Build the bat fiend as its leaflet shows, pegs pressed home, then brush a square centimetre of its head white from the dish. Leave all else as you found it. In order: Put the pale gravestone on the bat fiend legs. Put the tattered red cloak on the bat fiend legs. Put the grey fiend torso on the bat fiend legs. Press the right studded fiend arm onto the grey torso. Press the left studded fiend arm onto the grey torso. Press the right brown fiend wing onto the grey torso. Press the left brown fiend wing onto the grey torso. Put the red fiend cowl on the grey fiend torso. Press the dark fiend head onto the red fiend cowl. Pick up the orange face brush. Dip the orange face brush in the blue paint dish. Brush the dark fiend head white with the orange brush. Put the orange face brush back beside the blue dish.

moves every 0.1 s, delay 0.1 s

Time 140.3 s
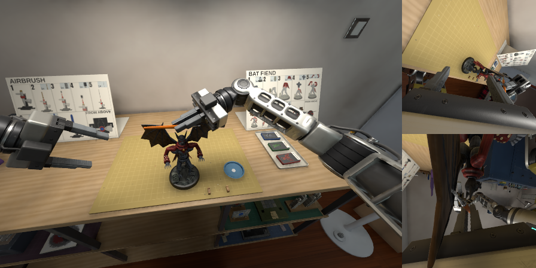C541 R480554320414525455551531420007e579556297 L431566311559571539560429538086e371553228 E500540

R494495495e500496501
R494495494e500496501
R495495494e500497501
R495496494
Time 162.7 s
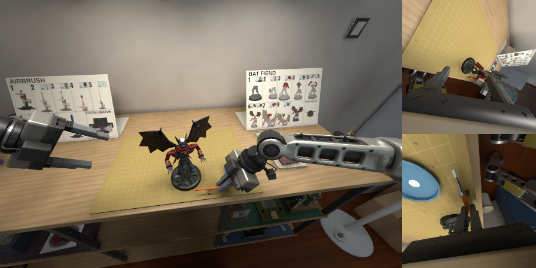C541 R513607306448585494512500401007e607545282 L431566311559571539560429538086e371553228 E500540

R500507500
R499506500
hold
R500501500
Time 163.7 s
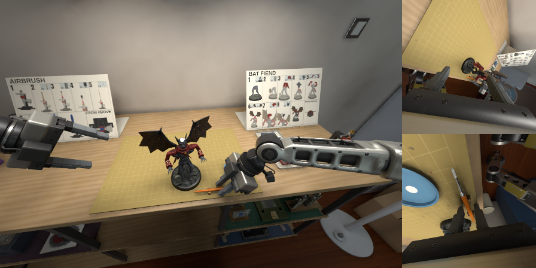C541 R513609306449586494512500401023e606547282 L431566311559571539560429538086e371553228 E500540

hold
hold
R503494501
R507487501500500500536
R511480501
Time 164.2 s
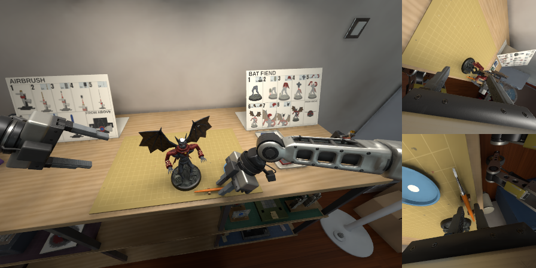C541 R514608306449586494512500401023e606546282 L431566311559571539560429538086e371553228 E500540

R514475502
R515466502
R515460501
R515459502
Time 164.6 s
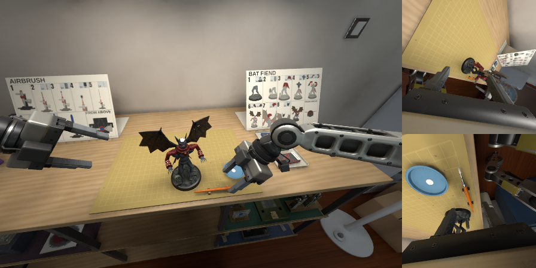C541 R520595307449586494511500401059e611541278 L431566311559571539560429538086e371553228 E500540

R514463502
R510472502
R506482501e504490496
R503492500
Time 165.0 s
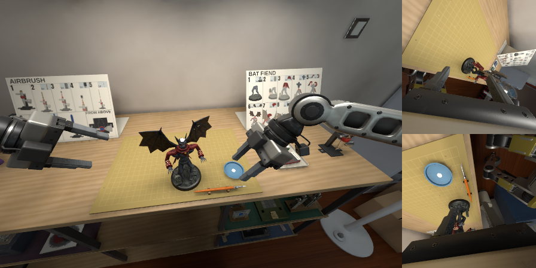C541 R525581308449586494512500401059e615535273 L431566311559571539560429538086e371553228 E500540

R501498500
R500500500
hold
hold
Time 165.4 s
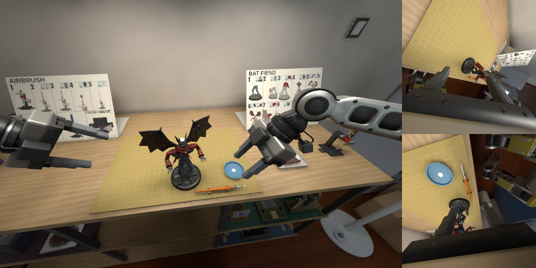C541 R526579308449586494512500401059e615533273 L431566311559571539560429538086e371553228 E500540

hold
hold
hold
hold
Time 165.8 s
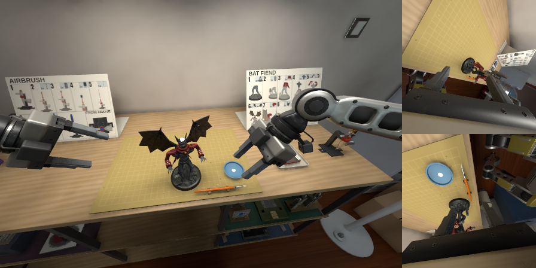C541 R526579308449586494512500401059e615533273 L431566311559571539560429538086e371553228 E500540

done
